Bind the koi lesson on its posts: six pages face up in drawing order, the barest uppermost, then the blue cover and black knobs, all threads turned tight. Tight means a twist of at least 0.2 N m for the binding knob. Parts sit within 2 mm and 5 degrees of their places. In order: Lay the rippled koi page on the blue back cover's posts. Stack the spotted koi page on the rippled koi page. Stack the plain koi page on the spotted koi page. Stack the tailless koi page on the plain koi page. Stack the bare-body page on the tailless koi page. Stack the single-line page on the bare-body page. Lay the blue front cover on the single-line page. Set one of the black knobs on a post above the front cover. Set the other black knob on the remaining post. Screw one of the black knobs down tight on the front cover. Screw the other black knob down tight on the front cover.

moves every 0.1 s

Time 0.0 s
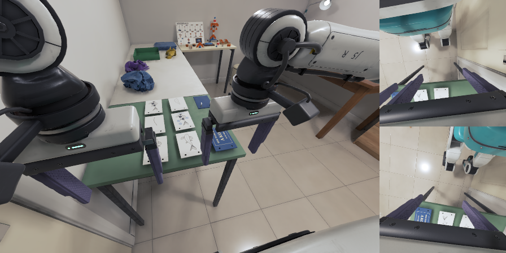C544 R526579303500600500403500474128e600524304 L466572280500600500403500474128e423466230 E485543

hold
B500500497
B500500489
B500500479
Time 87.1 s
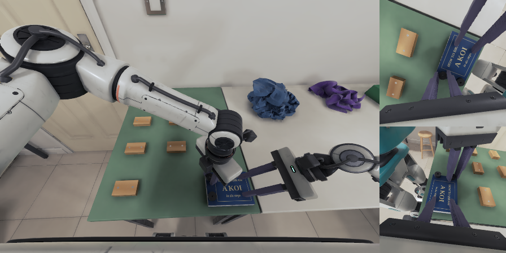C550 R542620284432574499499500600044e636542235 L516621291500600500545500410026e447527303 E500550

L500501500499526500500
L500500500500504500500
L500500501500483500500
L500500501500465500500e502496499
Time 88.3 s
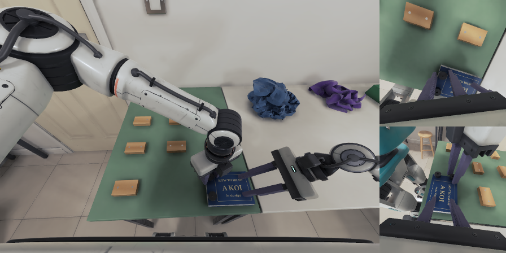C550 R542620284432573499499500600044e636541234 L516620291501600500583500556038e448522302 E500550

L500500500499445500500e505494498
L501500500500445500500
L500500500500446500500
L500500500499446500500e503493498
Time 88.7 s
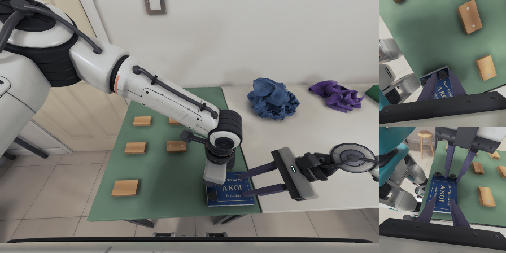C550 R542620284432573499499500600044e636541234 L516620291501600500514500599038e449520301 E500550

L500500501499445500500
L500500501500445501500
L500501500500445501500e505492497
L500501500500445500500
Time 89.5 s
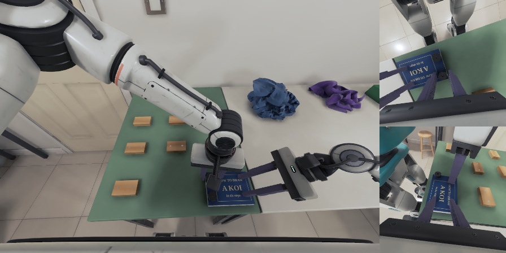C550 R542620284432573499499500600044e636542235 L516621291500600500400500504038e454512298 E500550

L500500500500446500500
L501500501500446500500e508488493
L500500500500446500476
L500500500500451500500
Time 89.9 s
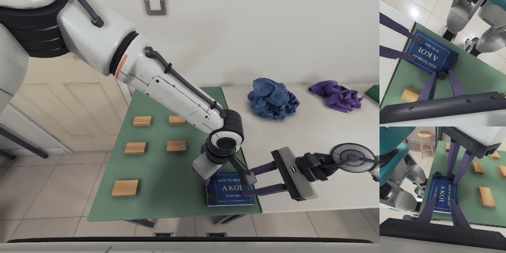C550 R542620284432573499499500600044e636541234 L516620291500600500429500429038e457506295 E500550

L500500500499459500500e507490494
L501500501500476500500
L500500501500492500500
L500501500
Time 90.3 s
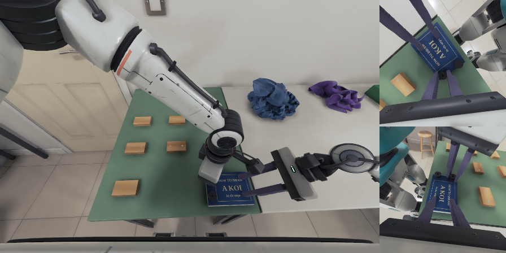C550 R542620284432573499499500600044e636542235 L516620291500600500454500411026e460504294 E500550

hold
hold
hold
L500501500500524500500
L500501500500547500500
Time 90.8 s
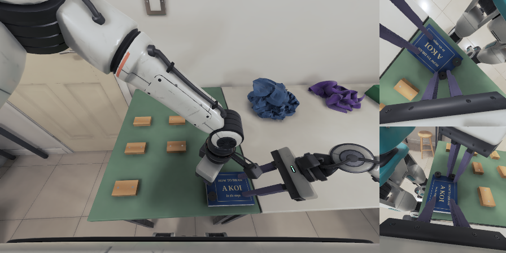C550 R542620284432573499499500600044e636542235 L516620291500600500433500426026e459505294 E500550

L500501500500554500500e490513508
L500501500500555500500
L500501500500555500500e492511506
L500501500500554499500
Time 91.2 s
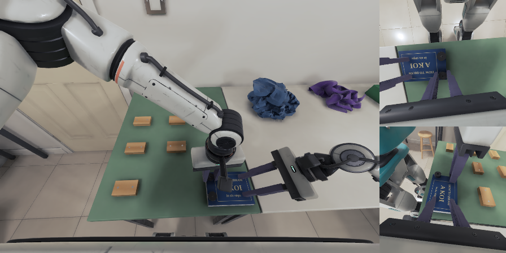C550 R542620284432573499499500600044e636541234 L516620291500600500400500500026e455510298 E500550

L501501500500554500500e494510505
L501501500500555500500
L501501500500555499500e494510504
L501501500500555500500
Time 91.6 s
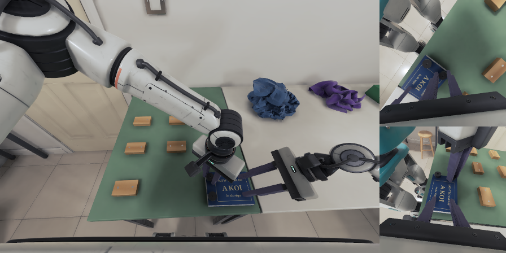C550 R542620284432574499499500600044e636541234 L516620291500600500433500574026e452515300 E500550

L501501500500555500500
L501501500500554499500e495508503
L501501500500554499500
L501501500500555500500e498507502
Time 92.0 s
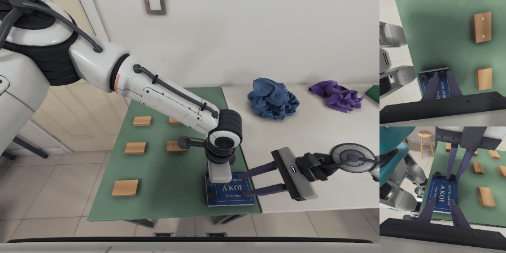C550 R542620284432574499499500600044e636541235 L516620291500600500510500600026e450519301 E500550

L501501500500555500500
L501501500500555500500e497507502
L501501500500555500500
L501501500500554500500e499505501
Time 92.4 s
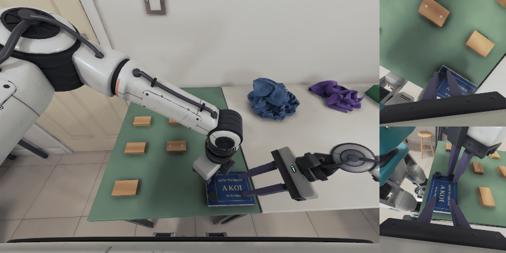C550 R542620284432574499499500600044e636541235 L516620292500600500581500559026e449522302 E500550

L501501500500554500500
L501501500500555500500
L501501500500555500500e499504501
L501501499500555500500
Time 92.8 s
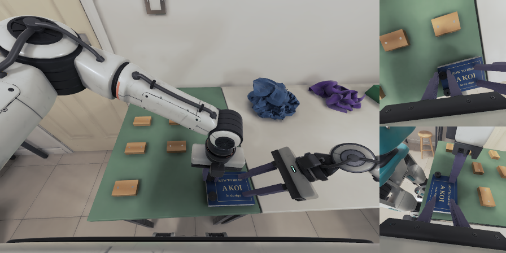C550 R542620284432574499499500600044e636542234 L516621291500600500598500480026e448524302 E500550

L500501499500555500500
L500501500500555500500e497504501
L500501500500554500500
L500501500500552500512e500502500
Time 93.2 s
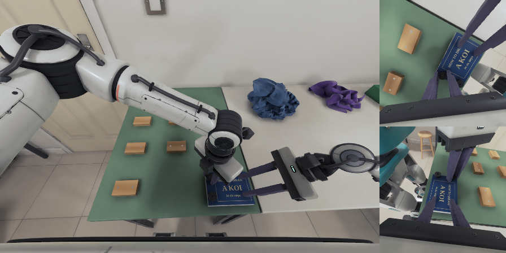C550 R542620284432573499499500600044e636541235 L516621291500600500551500414026e447526303 E500550

L500501500500541500500
L500501500500527500500
L500501500500510500500
L500501500500496500500
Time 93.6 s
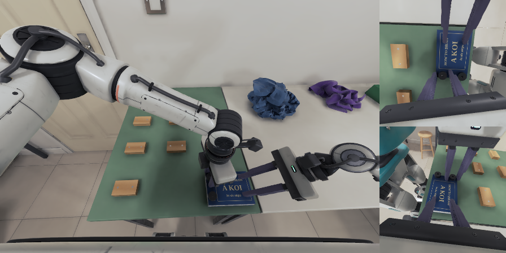C550 R542620284432573499499500600044e636541234 L516620291500600500522500403038e447527303 E500550

L500500500500486500500
L500500500500478500500
L500500501500464500500e503495499
L500500501500451500500
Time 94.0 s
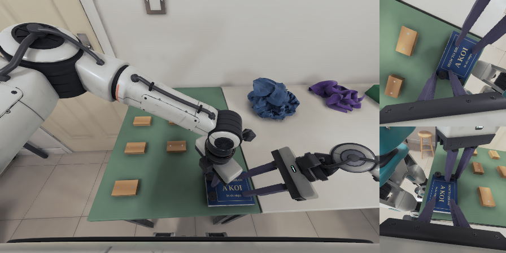C550 R542620284432573499499500600044e636541234 L516621291500600500562500422038e447526303 E500550

L501500501500446500500
L500501500499445500500e503496499
L500501500499445500500
L500500500500446500500
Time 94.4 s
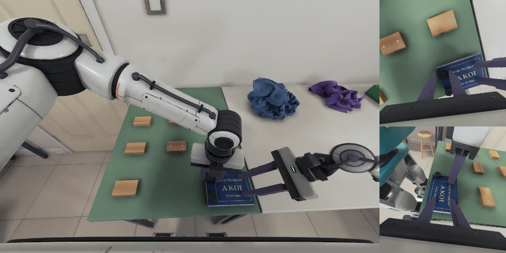C550 R542620284432573499499500600044e636541235 L516621291500600500600500494038e448525303 E500550

L500500501500446500500e502495499
L500500501500445500500
L500500500500445500500
L500500500500446500500e504494498
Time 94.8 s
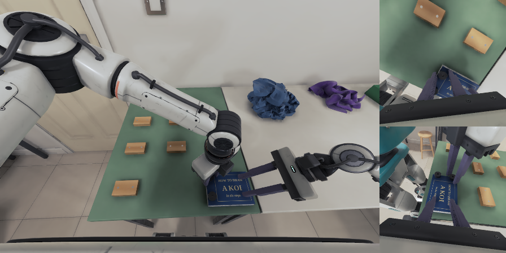C550 R542620284432573499499500600044e636541235 L516621291501600500572499570038e448523302 E500550

L501500500499446500500
L501500500499445500500e504493498
L500500500500445500500
L500500500500445500500e503493498
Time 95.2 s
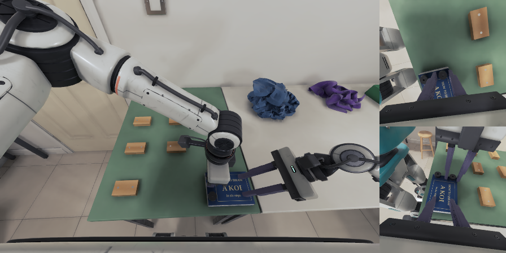C550 R542620284432573499499500600044e636541235 L516621291501600501496499600038e450520301 E500550

L500501500499445500500
L500501501499446500500e505492497
L500500501500446500500
L500500500500445500500
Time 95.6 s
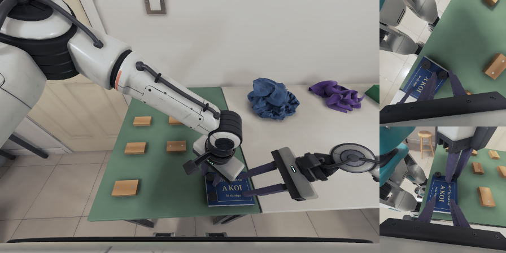C550 R542620284432573499499500600044e636541234 L516621291500600501423500564038e452516300 E500550

L500500500499445500500e505490496
L500500500499446500500
L501500500500446500500
L500500500500445500500e507489495
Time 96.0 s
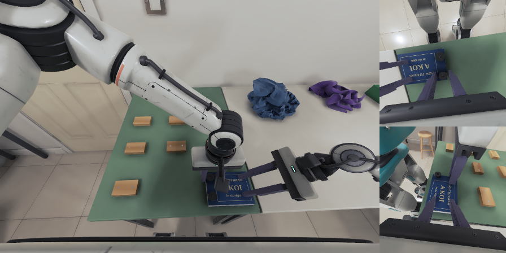C550 R542620284432573499499500600044e636541234 L517621291500600500401500486038e454512298 E500550

L500500501500445500500
L500500500500447500476e507488494
L500501500499455500500
L500500500499466499500
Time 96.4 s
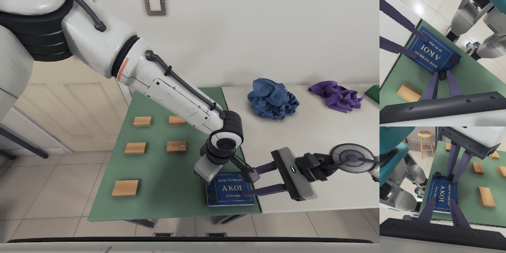C550 R542620284432573499499500600044e636542235 L517621291500600500436500423025e457508296 E500550

L500500501500481500500
hold
hold
hold
hold
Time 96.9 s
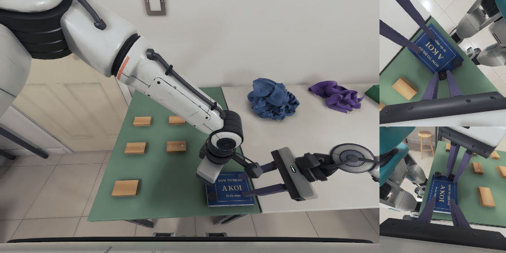C550 R542620284432573499499500600044e636542235 L517621291500600500444500417025e458507296 E500550

L500500501500523500500e497502501
L500500501500546500500
L500500501500554500500
L500500501500554500500e492510506
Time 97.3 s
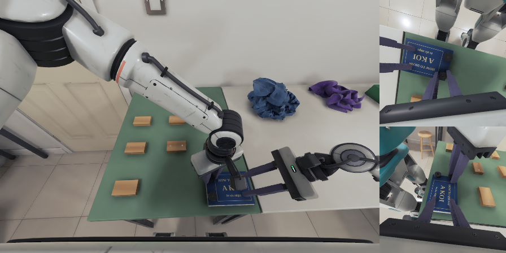C550 R542620284432573499499500600044e636541234 L516621291500600500405500468025e455510297 E500550

L500500501500554500500
L501500500500554500500
L500500500500554500500e494509504
L500500500500554500500
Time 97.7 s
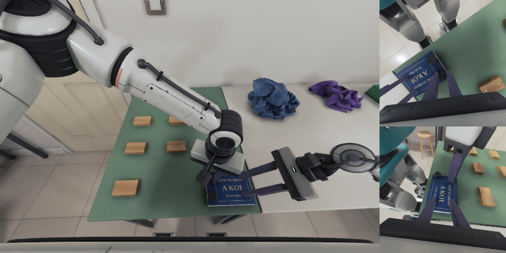C550 R542620284432573499499500600044e636541234 L516621291500600500412500548024e453515300 E500550

L500500500500554500500e495507503
L500500500500555500500
L500500500500555500500e495508503
L500500500500554500500
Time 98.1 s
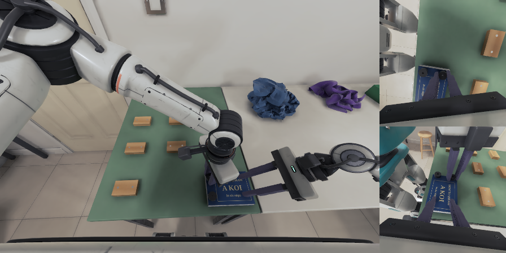C550 R542620284432573499499500600044e636541234 L516621291500600500477500597024e451519301 E500550

L500500500500554500500e496505502
L500500500500554500500
L500500500500554500500e498504501
L500500500500554500500
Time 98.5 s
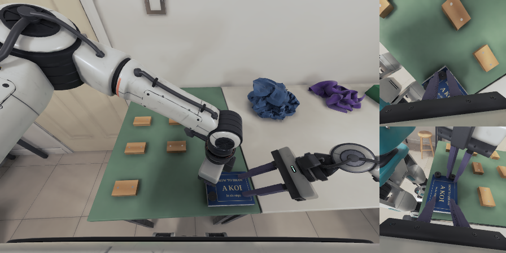C550 R542620284432573499499500600044e636541234 L516621291500600500556500583024e449521302 E500550

L500500500500554500500
L500500500500554500500e498504501
L500500500500555500500
L500499500500555500500
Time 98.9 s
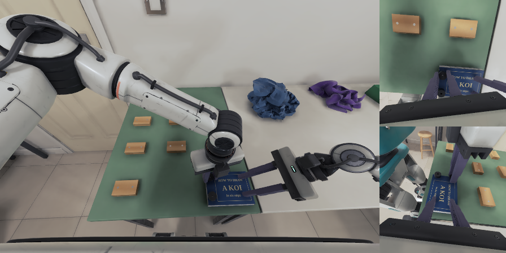C550 R542620284432573499499500600044e636541234 L516621291500600500599500515024e448524302 E500550

L500499500500554500500e497503501
L500499500500554500500
L500499500500554500500e497503501
L500499500500554500500
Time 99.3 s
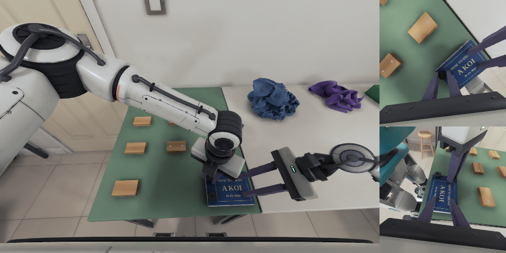C550 R542620284432573499498500600044e636542234 L516621291500600500578500437024e447526303 E500550

L500499501500554500500e500501500
L500499501500552500514
L500499501500541500500
L500499501500527500500
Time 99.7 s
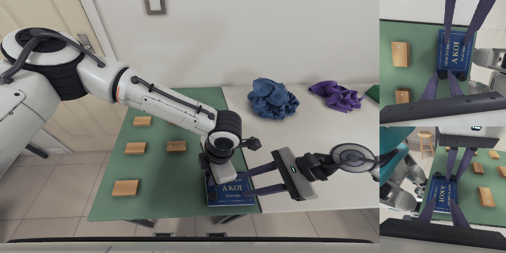C550 R542620284432573499499500600044e636541234 L516621292500600500520500402038e447527303 E500550

L500500500500510500500
L500501499500496500500
L500501500500486500500
L500500500500478500500e503496499
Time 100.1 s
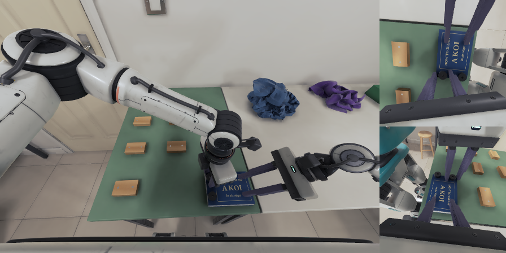C550 R542620284432573499499500600044e636541235 L516621291500600500529500404038e447528303 E500550

L500500500500464500500
L501500500500451500500
L501500501500446500500e503495499
L500500501500446500500
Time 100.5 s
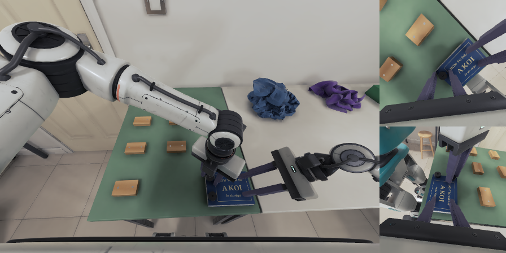C550 R542620284432573499499500600044e636541234 L516621292500600501586500448038e448526303 E500550

L500500500500446500500
L500501500500445499500e502496499
L500501500500445499500
L500500500499445500500e501494499
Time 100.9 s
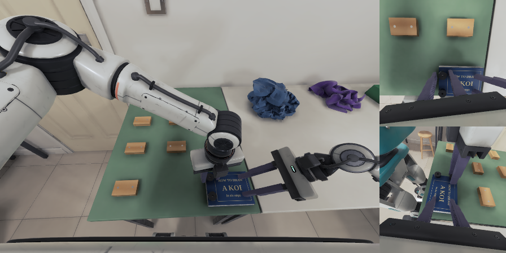C550 R542620284432573499499500600044e636541235 L516621291501600500596499529038e448524303 E500550

L500500500499445500500
L500500501500446500500
L500500500500446500500e504493498
L500500500500445500500
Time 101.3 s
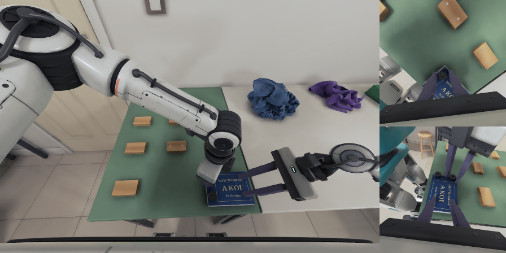C550 R542620284432573499499500600044e636541234 L516621291500600501542499591038e449522302 E500550

L501500500500445500500
L500500500499446500500e503493498
L500500501499446500500
L500500501500445500500
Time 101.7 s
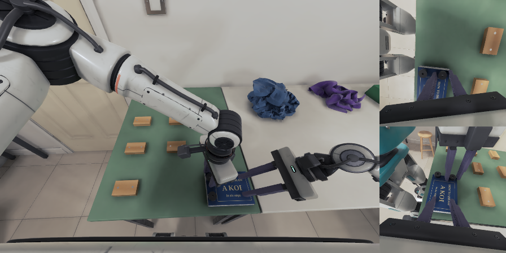C550 R542620284432573499499500600044e636541235 L516621292500600500461500592038e450519301 E500550

L500500500500445500500e504492497
L500500500500445500500
L500500500500445500500e505491497
L501500500500446499500
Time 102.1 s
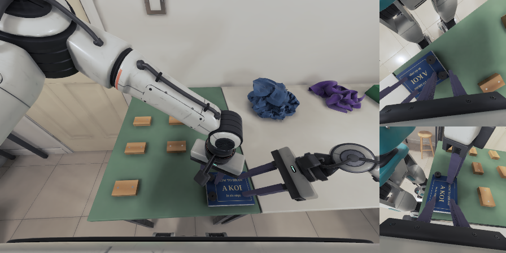C550 R542620284432573499499500600044e636542234 L516621292500600501405500533038e452515300 E500550

L500501500499446499500e505490496
L500501500499445500500
L500500501500445500500
L500500500500447500476e507489494
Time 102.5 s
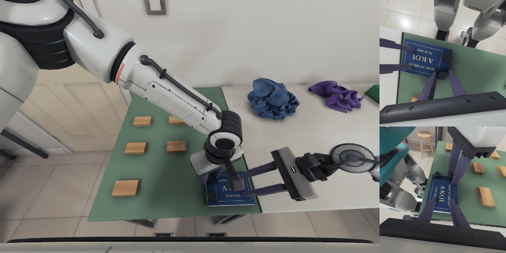C550 R542620284432573499499500600044e636541235 L516621291500600500412500452038e455511298 E500550

L500500500500455500500
L500500500500466500500
L501500500500481499500
hold
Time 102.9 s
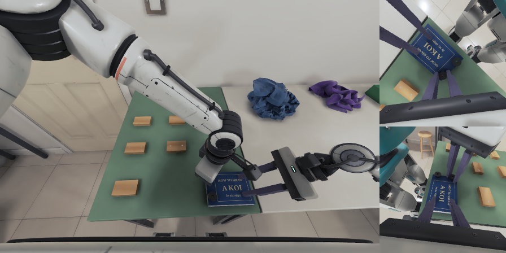C550 R542620284432573499499500600044e636541234 L516621291500600501440501420025e457508296 E500550

hold
L500500501
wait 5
L500500502
hold
hold
hold
L500500502500523500500e498503502
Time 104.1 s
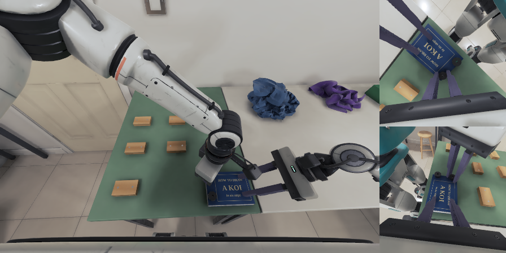C550 R542620284432573500499500600044e636541234 L516621291500600500440500420025e456508296 E500550

L500500501500546500500
L500500501500553500500
L500500501500554501500e494511505
L500500501500554500500
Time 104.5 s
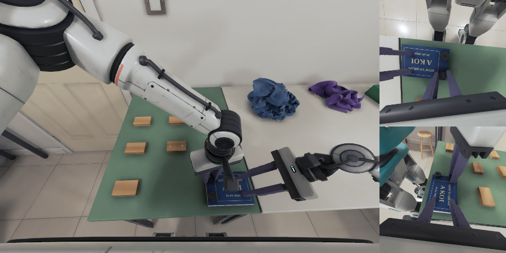C550 R542620284432573500499500600044e636541234 L516621291500600500401500483025e454512299 E500550

L500500501500554500500e495509504
L500500501501554500500
L500500501501553500500
L500500501500554500500e498507502
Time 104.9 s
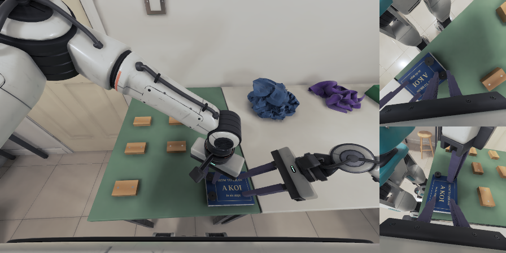C550 R542620284432573500499499600044e636541235 L516621292501600500420500561024e451517301 E500550

L500500501500554501500
L500500501501554501500
L500500501500554500500
L500500501500554500500e498504501
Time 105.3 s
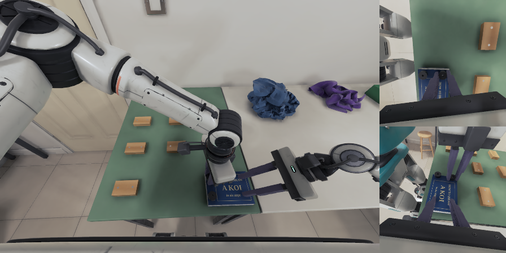C550 R542620284432573500499500600044e636541234 L516621292500600500491500600024e449521302 E500550

L500500501501553500500
L500500501500553500500
L500500501500554500500e497507502
L500500500500554500500
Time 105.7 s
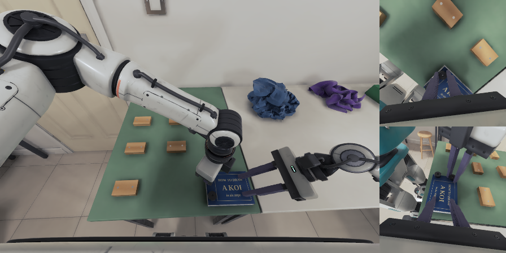C550 R542620284432573500499500600044e636541234 L516621292500600500567500575024e449523302 E500550

L500501500500554500500e498504501
L500501500500554500500
L500501500500554500500e500502500
L500501500500554500500
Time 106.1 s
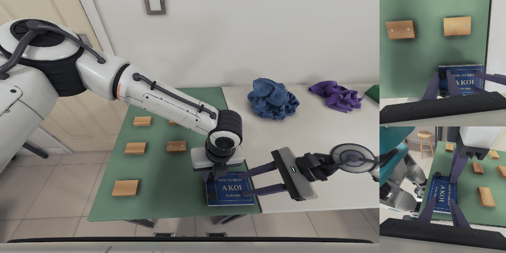C550 R542620284432573500499500600044e636541234 L516621292500600500600500502024e448525303 E500550

L500501500500554500500
L500501500500554500500e498504501
L500501500500554500500
L500501500500554500500
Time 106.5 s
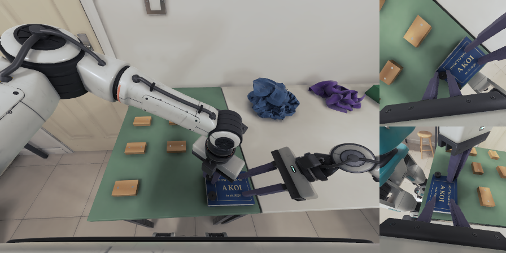C550 R542620284432573500499499600044e636541234 L516621292500600500569500428024e447527303 E500550

L500501500500551500514e500501500
L500501500500540500500
L500501500500527500500
L500501500500510500500
